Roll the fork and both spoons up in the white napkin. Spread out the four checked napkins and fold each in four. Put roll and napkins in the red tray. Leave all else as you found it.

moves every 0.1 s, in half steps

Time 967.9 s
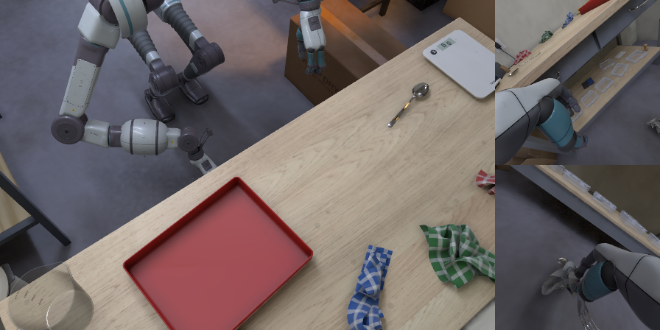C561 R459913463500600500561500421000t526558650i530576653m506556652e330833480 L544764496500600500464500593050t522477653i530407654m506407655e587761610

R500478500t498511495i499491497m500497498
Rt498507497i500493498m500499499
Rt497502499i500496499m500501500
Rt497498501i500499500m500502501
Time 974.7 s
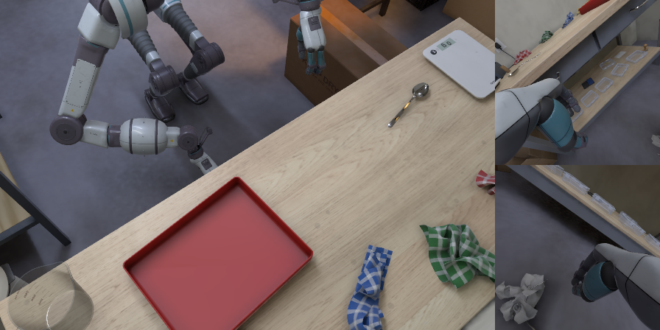C561 R459911462500600500561500421000t521553653i530568655m506564654e330832479 L544764496500600500464500593050t522477653i530407654m506407655e587761610

hold
hold
hold
hold
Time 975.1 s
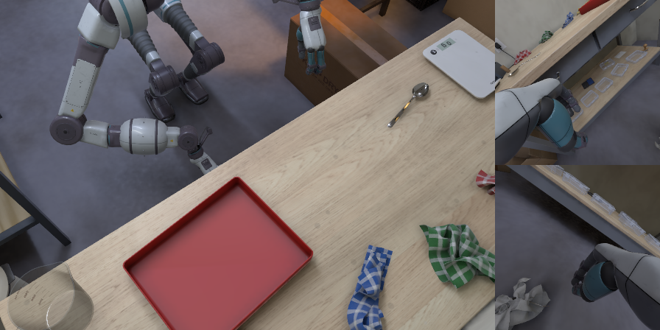C561 R459911462500600500561500421000t521553653i530568655m506564654e330832479 L544764496500600500464500593050t522477653i530407654m506407655e587761610

hold
hold
hold
hold
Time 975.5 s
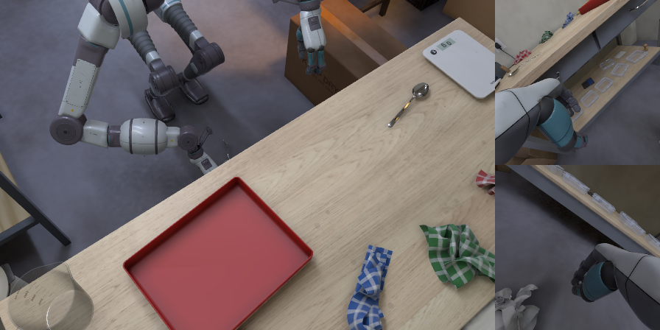C561 R459911462500600500561500421000t521553653i530568655m506564654e330832479 L544764496500600500464500593050t522477653i530407654m506407655e587761610

hold
hold
hold
hold
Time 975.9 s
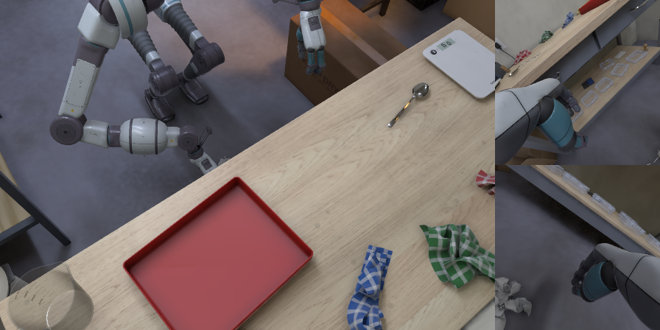C561 R459911462500600500561500421000t521553653i530568655m506564654e330832479 L544764496500600500464500593050t522477653i530407654m506407655e587761610

hold
hold
hold
hold
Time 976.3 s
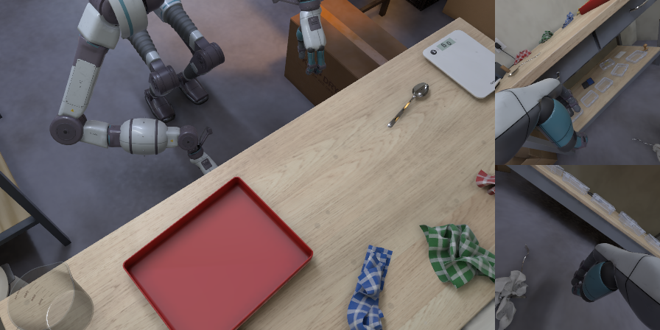C561 R459911462500600500561500421000t521553653i530568655m506564654e330832479 L544764496500600500464500593050t522477653i530407654m506407655e587761610

hold
hold
hold
hold
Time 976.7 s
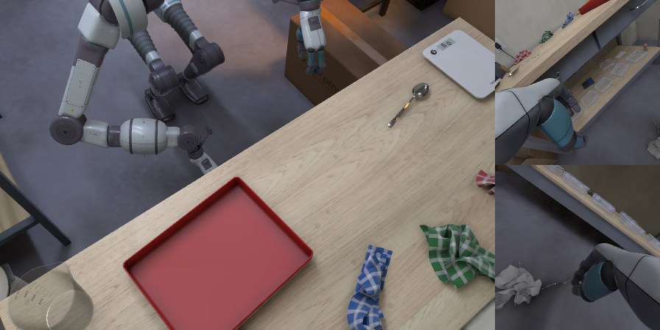C561 R459911462500600500561500421000t521553653i530568655m506564654e330832479 L544764496500600500464500593050t522477653i530407654m506407655e587761610

hold
hold
hold
hold
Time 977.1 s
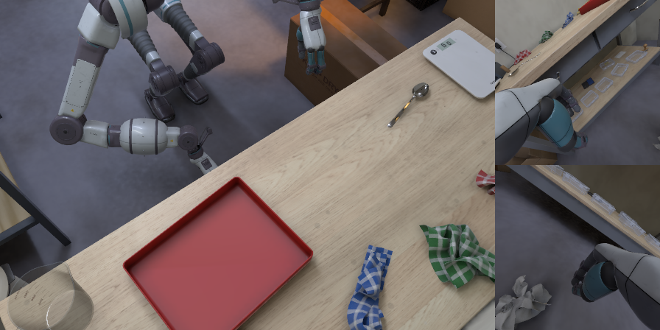C561 R459911462500600500561500421000t521553653i530568655m506564654e330832479 L544764496500600500464500593050t522477653i530407654m506407655e587761610

hold
hold
hold
hold
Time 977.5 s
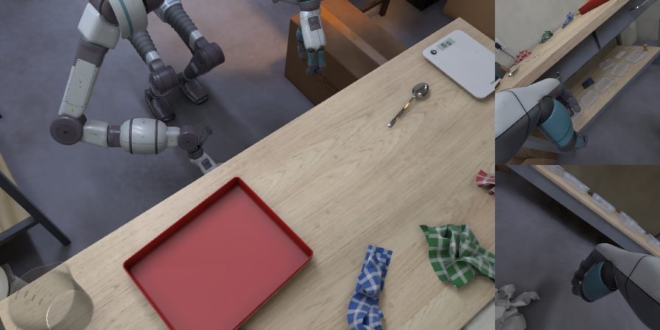C561 R459911462500600500561500421000t521553653i530568655m506564654e330832479 L544764496500600500464500593050t522477653i530407654m506407655e587761610

hold
R497500494500494500500t501500500i500500499m500502500 L496518500500504500500t500504500i500497500m500496500
R493500485500488500500t500489501i500509500m500510500 L490538499500508500500t500507500i500493500m500493500
R490502479500482500500t500477501i500513500m499525503 L486556499500512500500t500510500i500490500m500490500
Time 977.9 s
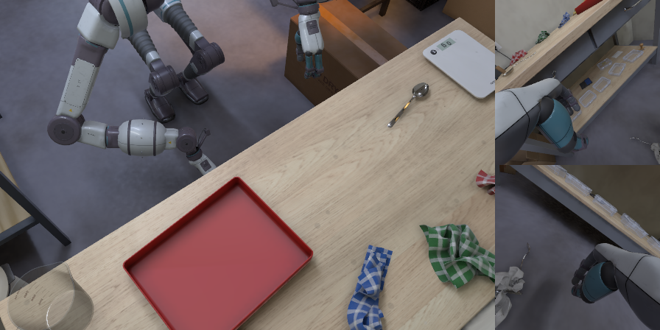C561 R458912461500600500566500424004t522547653i530573654m505570654e329830477 L543769496500600500468500595060t521482653i530402654m506402655e587763611

R488502475500478500500t500475500i500520500m500518500 L484566498500514500500t500511500i500489500m500490500
R485504470500474500500i500515500m501515499 L482578498498518500500t500511500i500490500m500489500e491526533
R485504468500472500500 L482586498498520500500t500508500i500493500e490526537
R483504466500468498500 L480594498500522500500t500505500i500496500
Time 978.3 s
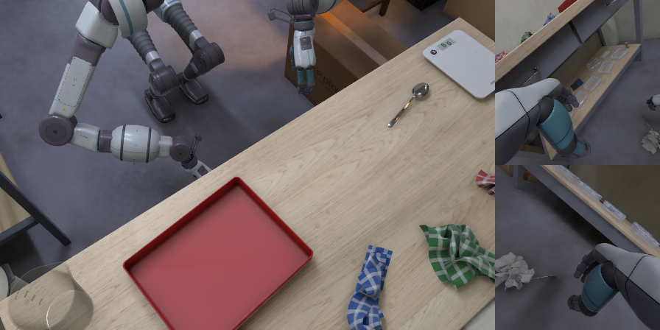C561 R456912455499600499579500439043t522526653i530590654m506589654e325823471 L539786496500600500481500598084t521494653i530390654m506390655e585769617

R481504464502466498500 L478600496500522500500
R479504462502466500500 L476602498500522500500
R481504462502466500500 L476604498498522500500
R481504462502468500500 L476602498498524500500e488530523
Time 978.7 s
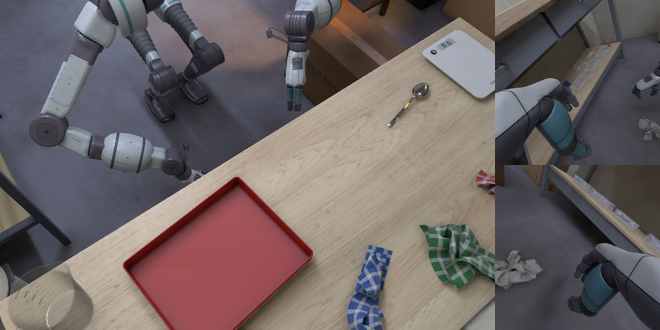C561 R451913447499600500592500460044t521526653i530590654m506590654e323812463 L534807495501600500497500600086t521495653i530389654m506389655e583777622

R481504462502468498500 L478600498500524500500
R481504464500470498500 L478592498500520502500
R483504466500472500500e514444453 L480588498500518502500
R485502470502474500500e520446454 L482578498498518500500
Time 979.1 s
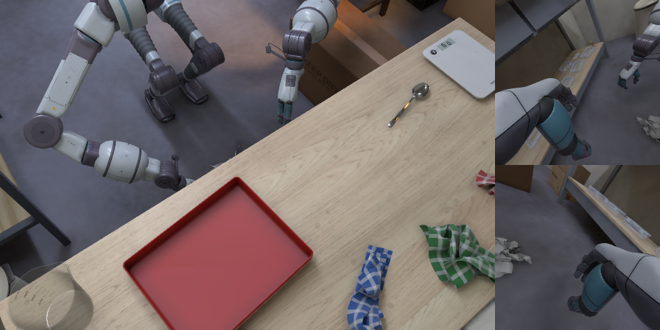C561 R448914440500600499598500481044t521526653i530590654m506590654e325802454 L529827494500600500512500599086t521495653i530389654m506389655e580784624

R487500473502476500500e522454460 L484566498498516500500
R490502481502482500500e519462468 L488552499500512500500
R493502485502488500500 L492540499500508500500
R495502491 L494522499
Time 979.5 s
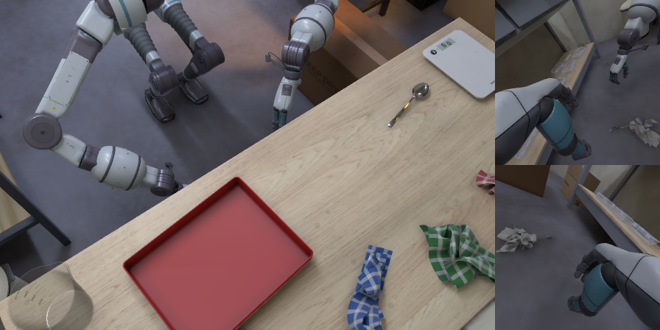C561 R446914436500600500600500492044t521526653i530590654m506590654e329794447 L527836494501600500520500598086t521495653i530389654m506389655e579788624

R498500496500498500500
R500500500
hold
hold
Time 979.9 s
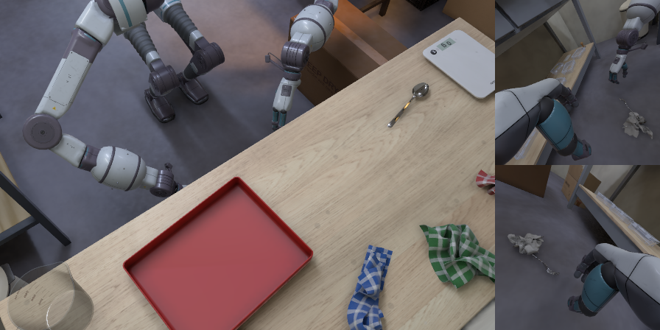C561 R446914436500600500600500493044t521526653i530590654m506590654e329793447 L527837494501600500520500598086t521495653i530389654m506389655e579788624

hold
hold
R500500500500498500500 L496518500500506500500
R498502498500496500500 L490536501500510500500
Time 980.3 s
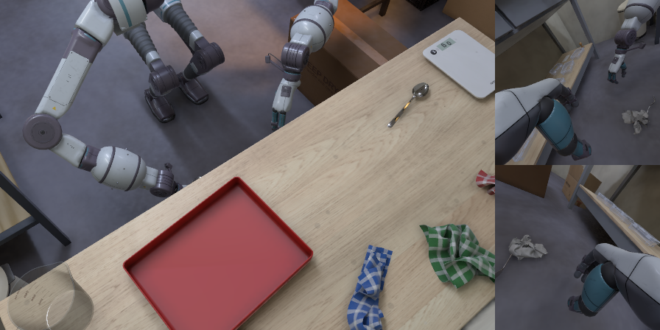C561 R446914436500600500600500494044t521526653i530590654m506590654e329793446 L526839494500600500523500597086t521495653i530389654m506389655e578789624

R498502496500496500500 L486552503500514500500
R498504496500494502500 L482560502500516500500
R498504498500492502500 L478572504500518500500e492520497
R498504498500492500500 L478580502500522500500
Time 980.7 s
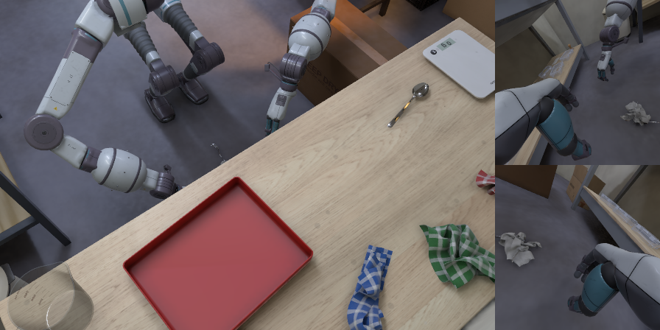C561 R445915435500600499600500498044t521526653i530590654m506590654e331791445 L522853495501600500535500594086t521495653i530389654m506389655e577793624

R498504496502492500500 L476588504500524500500
R499504494502492500500 L472594503500524500500
R498504496500490500500 L472596503500524500500
R498506496500490500500 L470598503500526502500
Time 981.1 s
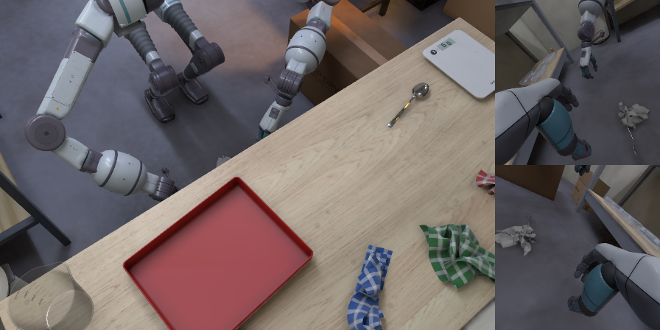C561 R445916434500600500600500505044t521526653i530590654m506590654e334789442 L516872495500600500551500586086t521495653i530389654m506389655e574800621

R499506494500490500500 L472600503500526500500e486532477
R499504494500492500500e513494491 L471600505500526500500
R498504496500492500500e509496495 L471596505500526500500
R499504494500492500500e506502499 L472592503500526500500
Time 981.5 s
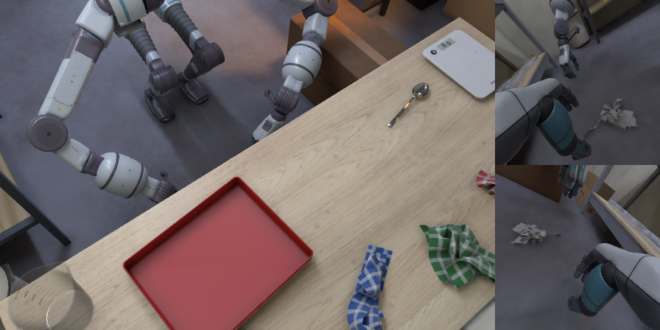C561 R445917433500600500599500511044t521526653i530590654m506590654e336788441 L510893496500600500567500574086t521495653i530389654m506389655e570807616

R498504496500492500500e504506500 L474586502500524500500
R498504496500492500500 L476580504500520500500
R498502498500492500500 L480570504500518500500
R498502496500494500500 L482560502500516500500
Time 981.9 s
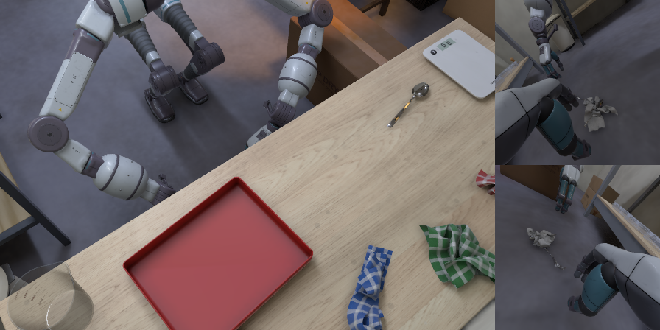C561 R444918432500600499599500517044t521526653i530590654m506590654e336789441 L505910497500600500577500563086t521495653i530389654m506389655e566814610

R498504496502496500500 L486548501500512500500
R500504498502496500500 L488536501500510500500
R500500500500498500500 L496520502
hold
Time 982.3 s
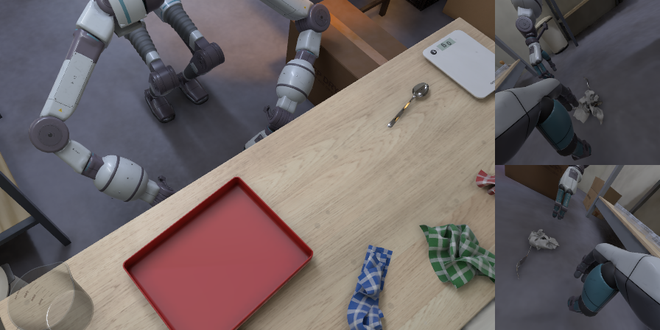C561 R444918432500600500598500519044t521526653i530590654m506590654e336790442 L504916497500600500581500559086t521495653i530389654m506389655e564818606

R500500500 L500500500
hold
hold
hold
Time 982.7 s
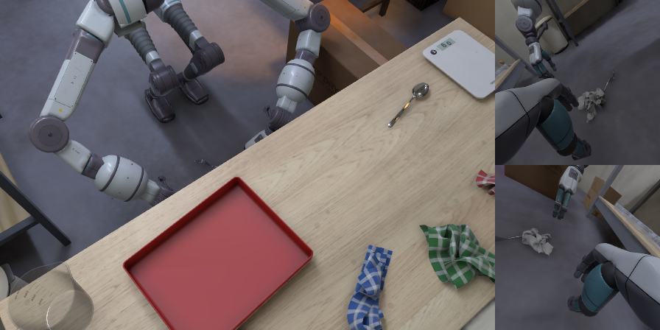C561 R444918431500600500598500519044t521526653i530590654m506590654e336790442 L504916497500600500581500559086t521495653i530389654m506389655e564818606

hold
hold
hold
hold
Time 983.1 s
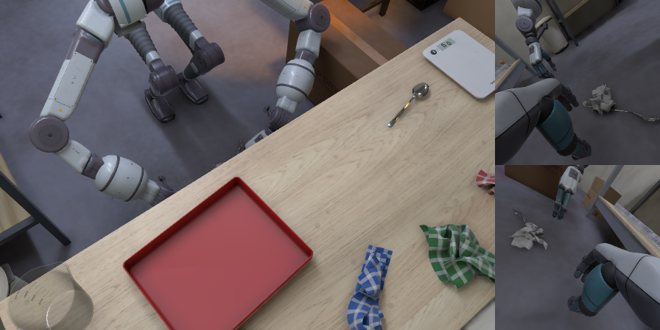C561 R444918432500600500598500519044t521526653i530590654m506590654e336790442 L504916497500600500581500559086t521495653i530389654m506389655e564818606

hold
hold
hold
hold
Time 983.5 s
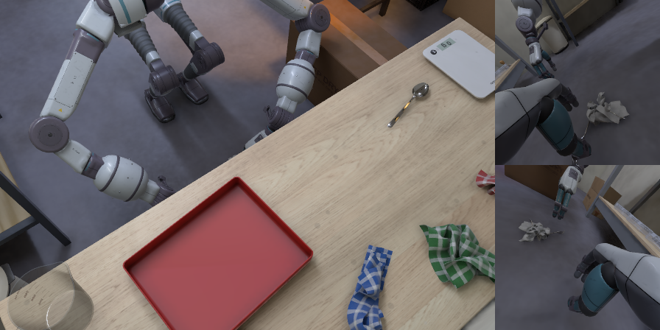C561 R444918432500600500598500519044t521526653i530590654m506590654e336790442 L504916497500600500581500559086t521495653i530389654m506389655e564818606

hold
hold
hold
hold
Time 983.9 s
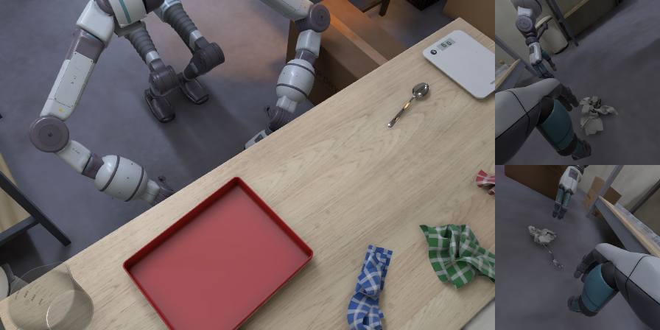C561 R444918432500600500598500519044t521526653i530590654m506590654e336790442 L504916497500600500581500559086t521495653i530389654m506389655e564818606

hold
hold
hold
hold
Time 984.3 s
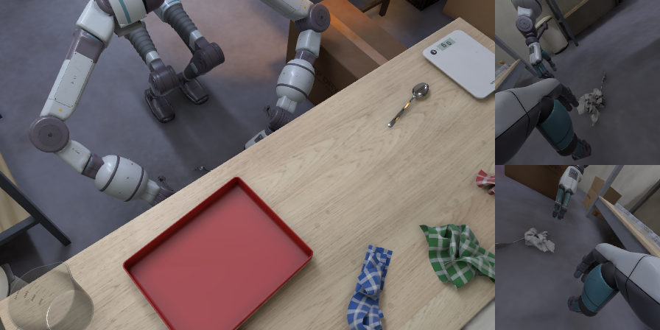C561 R444918432500600500598500519044t521526653i530590654m506590654e336790442 L504916497500600500581500559086t521495653i530389654m506389655e564818606

hold
hold
hold
hold
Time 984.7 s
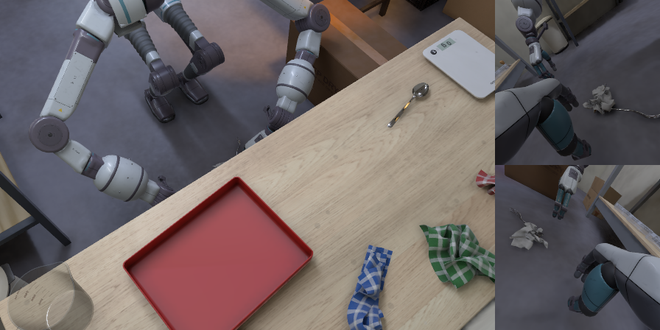C561 R444918432500600500598500519044t521526653i530590654m506590654e336790442 L504916497500600500581500559086t521495653i530389654m506389655e564818606

hold
hold
hold
hold
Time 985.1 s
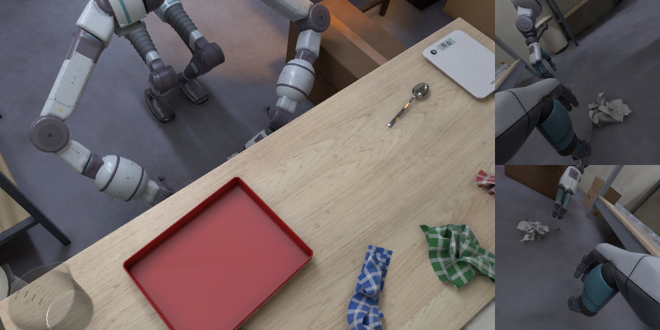C561 R444918432500600500598500519044t521526653i530590654m506590654e336790442 L504916497500600500581500559086t521495653i530389654m506389655e564818606

hold
hold
hold
hold
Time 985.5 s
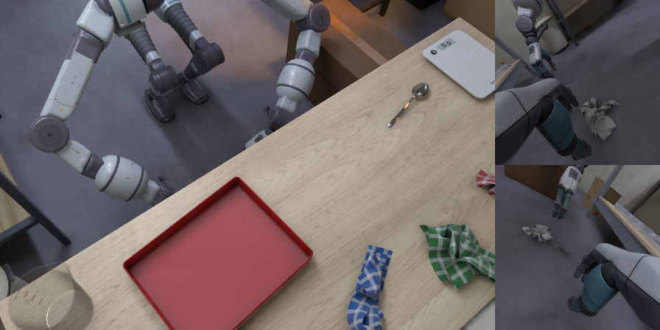C561 R444918432500600500598500519044t521526653i530590654m506590654e336790442 L504916497500600500581500559086t521495653i530389654m506389655e564818606

hold
hold
hold
hold
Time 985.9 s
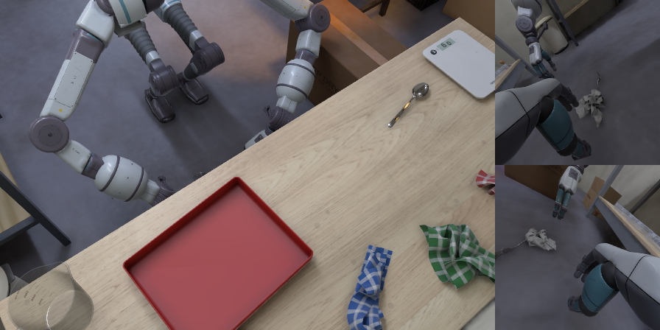C561 R444918432500600500598500519044t521526653i530590654m506590654e336790442 L504916497500600500581500559086t521495653i530389654m506389655e564818606

hold
hold
hold
hold
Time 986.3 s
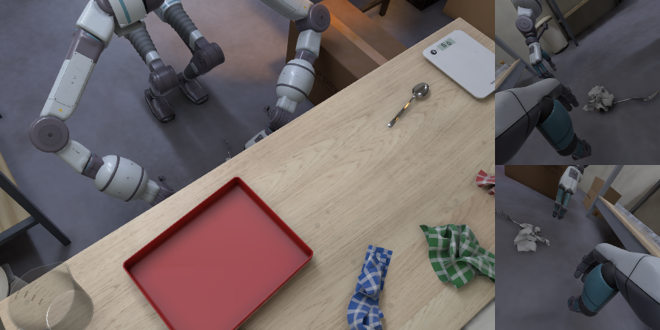C561 R444918432500600500598500519044t521526653i530590654m506590654e336790442 L504916497500600500581500559086t521495653i530389654m506389655e564818606

hold
hold
hold
hold
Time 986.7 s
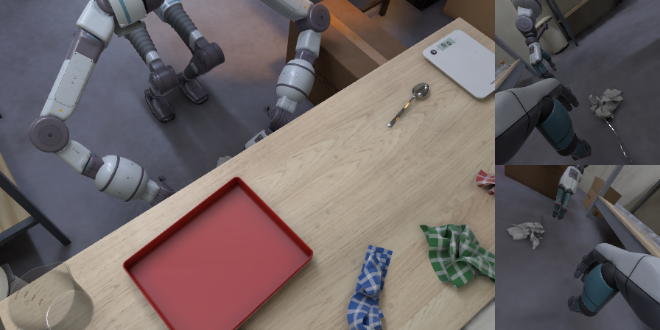C561 R444918432500600500598500519044t521526653i530590654m506590654e336790442 L504916497500600500581500559086t521495653i530389654m506389655e564818606

hold
hold
hold
hold
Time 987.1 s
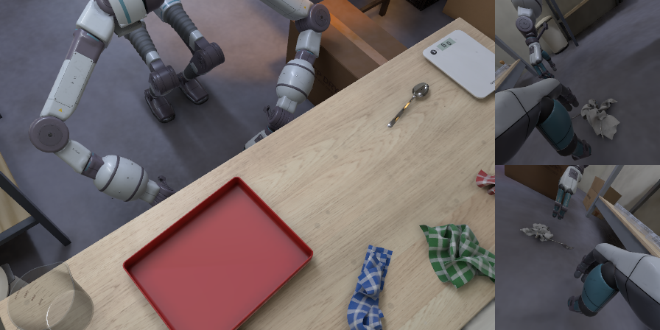C561 R444918432500600500598500519044t521526653i530590654m506590654e336790442 L504916497500600500581500559086t521495653i530389654m506389655e564818606

hold
hold
hold
hold
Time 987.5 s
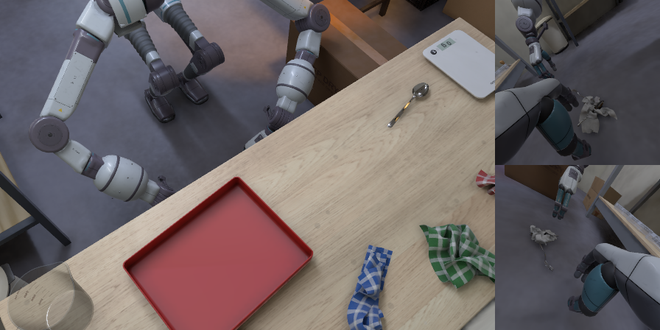C561 R444918432500600500598500519044t521526653i530590654m506590654e336790442 L504916497500600500581500559086t521495653i530389654m506389655e564818606

hold
hold
hold
hold
